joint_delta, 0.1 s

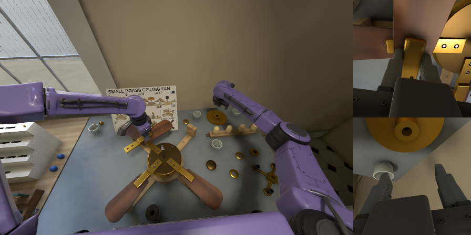R joints 77 37 102 62 -100 -94 -81, 702 -362 129, 34 -34 -88, 70 72 0, 69. L joints 132 24 41 107 -38 -68 20, 470 125 164, -1 1 -100, -81 -59 0, 30. Torso joints 761. Base. Camera 129 -7 675, 66 -6 -75, -9 -100 0

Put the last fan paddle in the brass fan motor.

R500500500501500499500500 L483391533447552520606490 B500500500
